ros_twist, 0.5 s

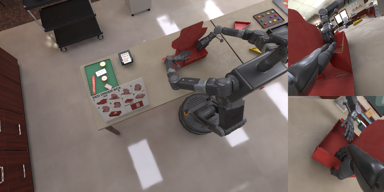R 499 -112 43, 0 3 -100, 5 100 3, 33, tips 16 27 123, 21 75 126, 4 75 126, -12 74 122, -27 72 109. L 481 107 11, -10 -45 -89, -21 88 -42, 30, tips 56 -103 74, 27 -144 96, 4 -153 102, -17 -145 98, -40 -123 85. Base. Camera -109 812 1309, 32 -14 -94, -46 -89 -3

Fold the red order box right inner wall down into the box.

right_twist: {linear: {x: 0.000, y: -0.002, z: 0.000}, angular: {x: 0.00, y: 0.00, z: 0.00}}
right_gripper: {position: 0.024}
right_thumb: {thumb_x: 0.000, thumb_y: 0.005, thumb_z: 0.000}
right_index: {index_x: 0.000, index_y: -0.004, index_z: -0.001}
right_middle: {middle_x: 0.000, middle_y: -0.005, middle_z: -0.001}
right_ring: {ring_x: 0.000, ring_y: -0.002, ring_z: 0.000}
right_little: {little_x: 0.000, little_y: -0.005, little_z: 0.000}
left_twist: {linear: {x: 0.000, y: 0.000, z: 0.000}, angular: {x: 0.00, y: 0.00, z: 0.00}}
left_gripper: {position: 0.029}
left_thumb: {thumb_x: -0.012, thumb_y: -0.005, thumb_z: 0.002}
left_index: {index_x: 0.000, index_y: 0.000, index_z: 0.000}
left_middle: {middle_x: 0.000, middle_y: 0.000, middle_z: 0.000}
left_ring: {ring_x: 0.000, ring_y: 0.000, ring_z: 0.000}
left_little: {little_x: 0.000, little_y: 0.000, little_z: 0.000}
cmd_vel: {linear: {x: 0.000, y: 0.000}, angular: {z: 0.000}}
